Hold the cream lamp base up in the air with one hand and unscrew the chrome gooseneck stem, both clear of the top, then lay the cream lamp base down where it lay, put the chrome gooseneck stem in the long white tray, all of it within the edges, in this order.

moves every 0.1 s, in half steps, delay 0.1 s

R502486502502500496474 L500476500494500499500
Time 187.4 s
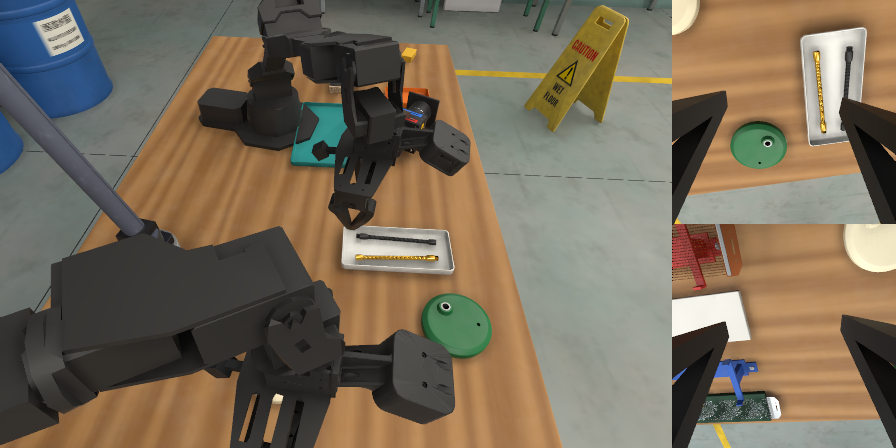C548 R491595279498600499523501597066 L508596344499600502524498597066

R499484508502504496500 L492474497485498496500
R496478521503510494500 L481472494471496489500
R490478535503516494500 L469472490454494485500
R486478550503516494500 L456472487442492483500
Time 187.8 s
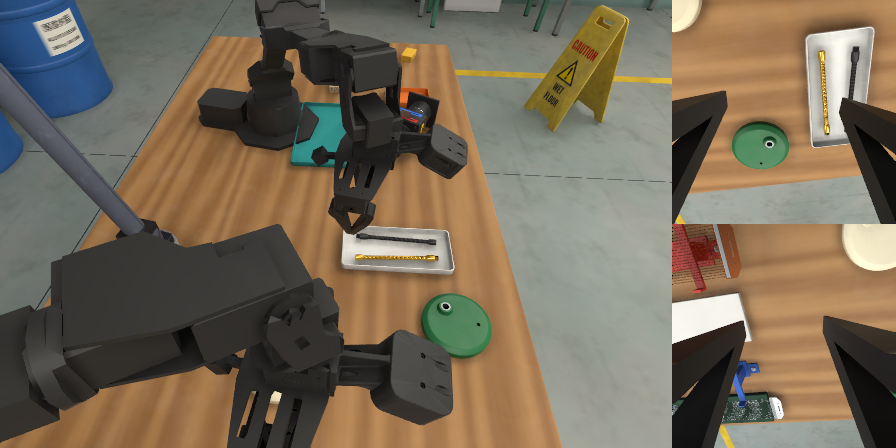C548 R490595280498600499527501596041 L507598344501600497522502597066

R481476561503512494500 L448486484434490484500
R479476565503510494500 L446498482430490486500
R478478567503510494500 L443504480424488489500
R480480567503512494500 L441506479418490491500
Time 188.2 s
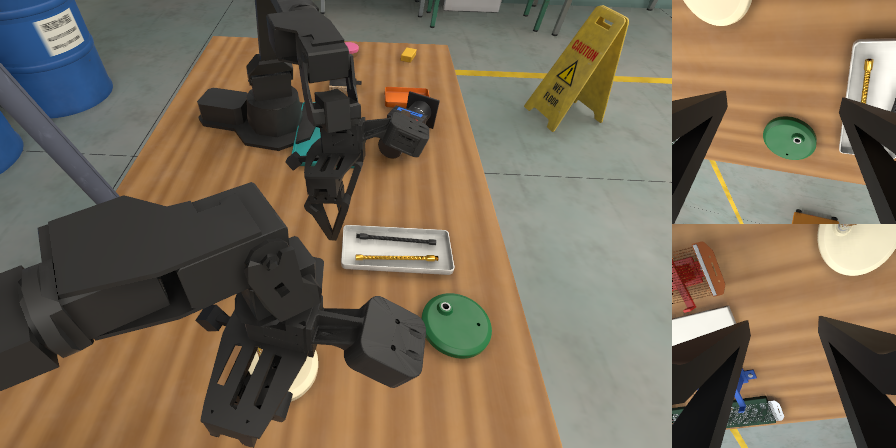C548 R487594288499600500534501594040 L501600341510594467518531593066

R481484565503514494500 L437506479415490496500
R485488558503516494500 L435506479413492498500
R486490552503520494500 L435510481414494504500
R489492548505524493500 L434518484414496508500
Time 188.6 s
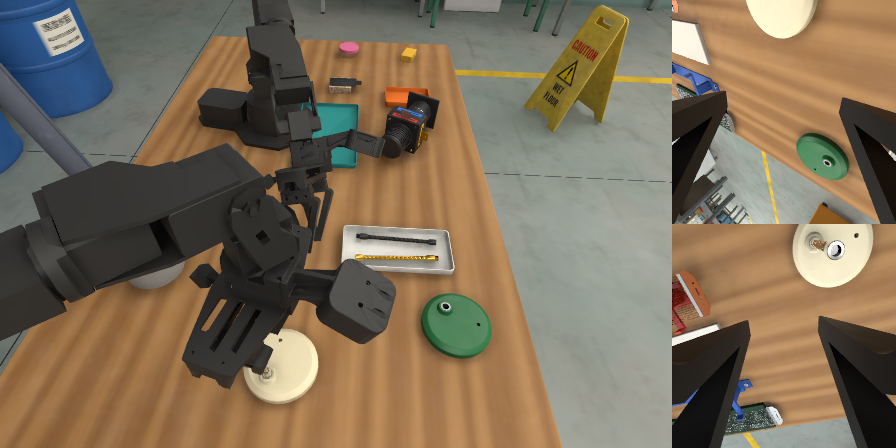C548 R483594297500600500542500591040 L492607338516573433514565574066

R491494543505526495500 L436520487417498510500
R493496539505526495500 L436514487417500514500
R494494533504528496500 L447518492423502513500
R495492529504530496500 L447516494429506514500
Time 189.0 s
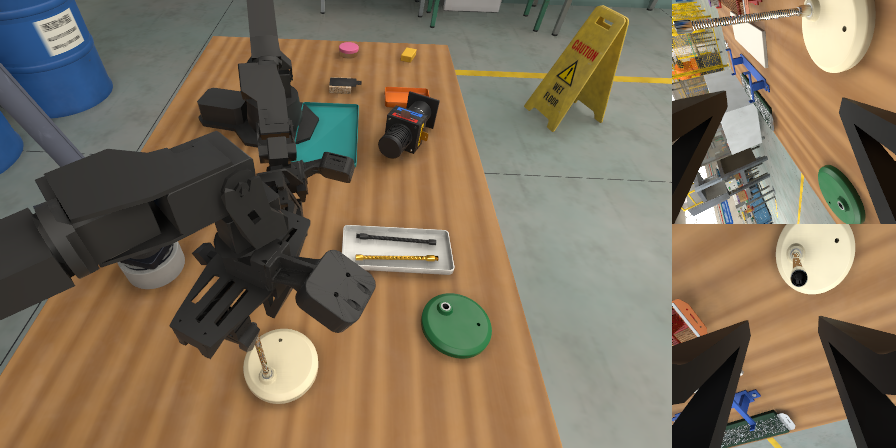C548 R481596302500600500555500583040 L483612336515539409508591540066

R497490523504524496500 L447510496435508514500
L449508498441508513500
L460502499455508509500
hold
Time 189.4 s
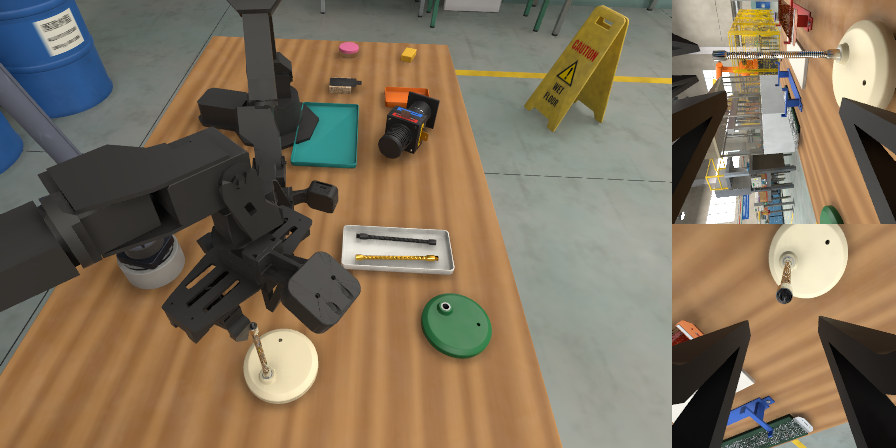C548 R479597305500600500565500576040 L476616335511508401502600508066

L486492500484504504500
L494490501
hold
R505486507
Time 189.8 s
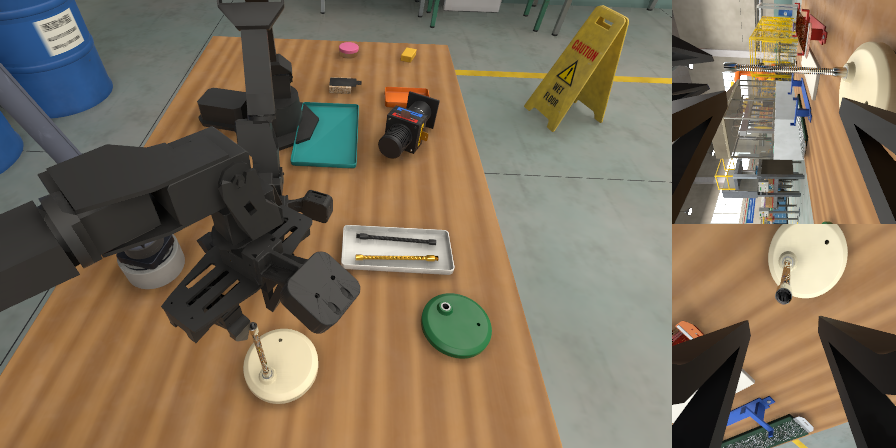C548 R479597305500600500565500576040 L474617335509500400500600500066

R499498510507500495500
R489516511513498494490
R483544512514498496500
R483566510512496499500
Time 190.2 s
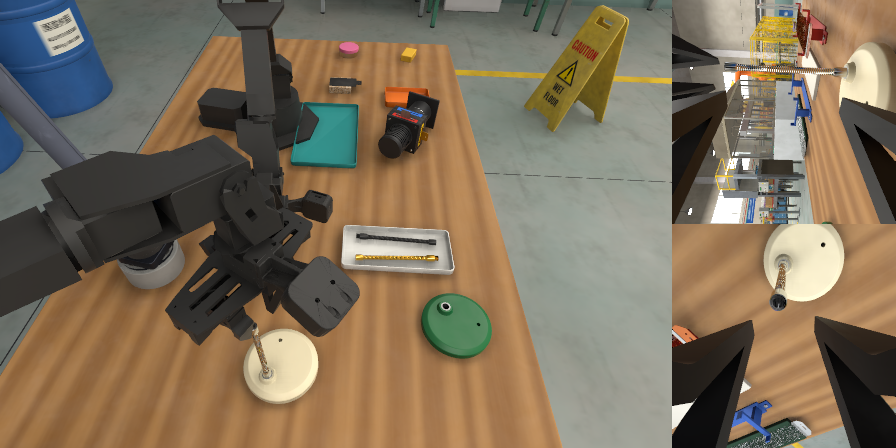C548 R479600306501600503565498576031 L474617335509500400500600500066

R487572510
R493568507
R496560504
R496548504
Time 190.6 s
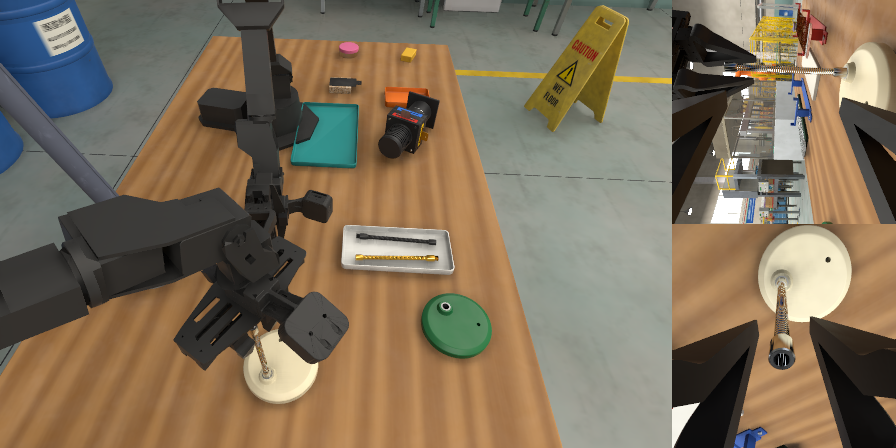C548 R478611307501600506565495576030 L474617335509500400500600500066

R496532504
R498516504
hold
hold
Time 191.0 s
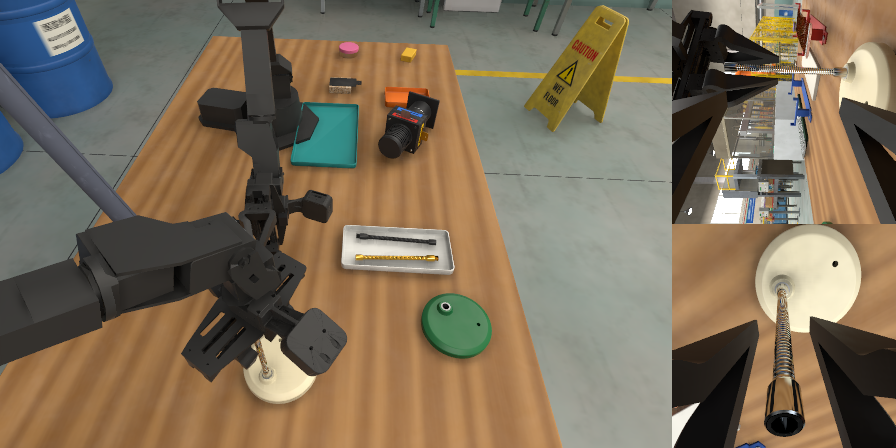C548 R478617307501600506565495576030 L474617335509500400500600500066

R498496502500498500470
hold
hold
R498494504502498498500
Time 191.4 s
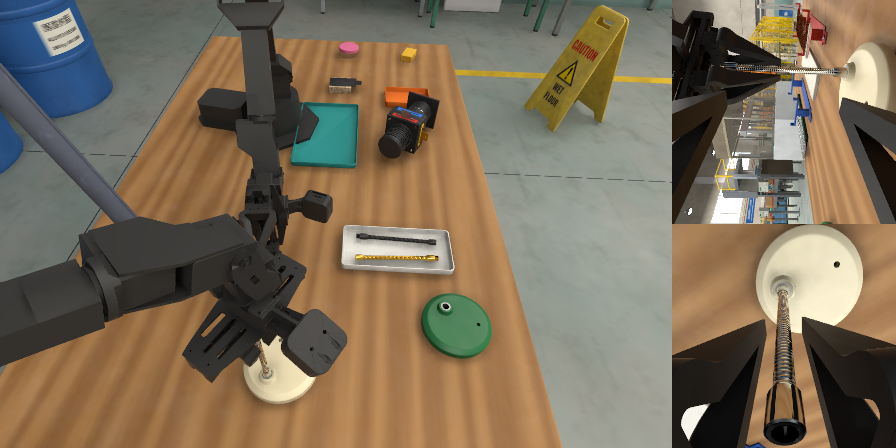C548 R477618306500600506565495576017 L474617335509500400500600500066

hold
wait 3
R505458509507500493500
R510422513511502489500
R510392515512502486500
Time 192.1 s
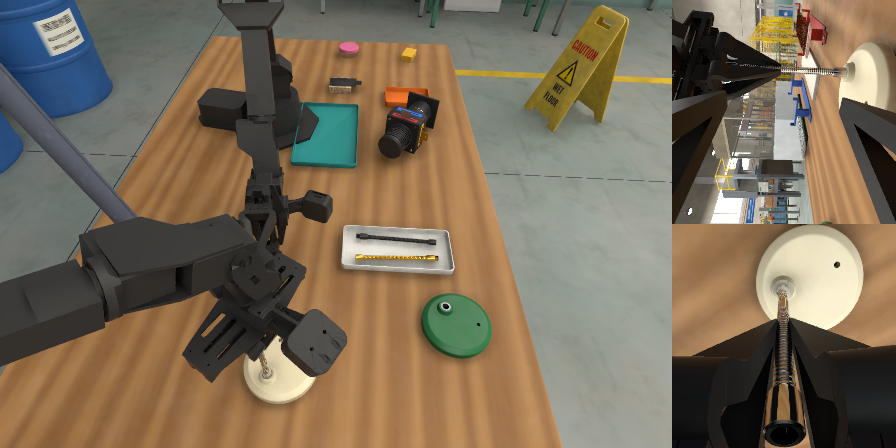C548 R477618306500600506565496576007 L474617335509500400500600500066

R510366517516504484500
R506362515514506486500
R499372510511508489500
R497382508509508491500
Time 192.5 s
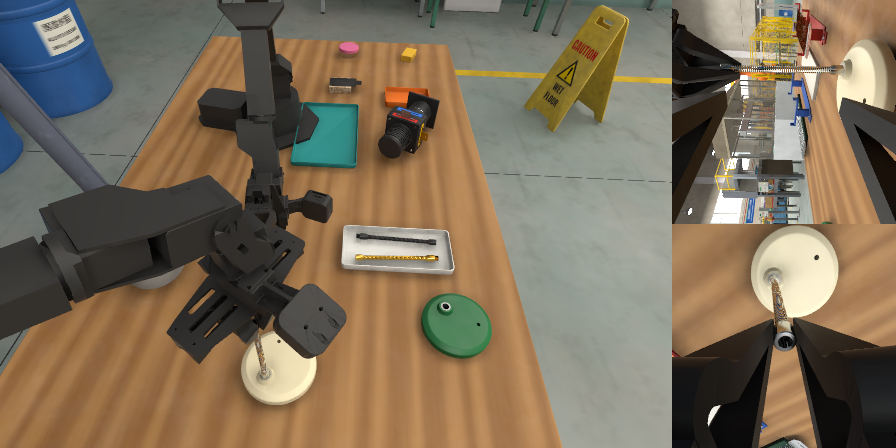C548 R478604307503600508567492574011 L474617335509500400500600500066

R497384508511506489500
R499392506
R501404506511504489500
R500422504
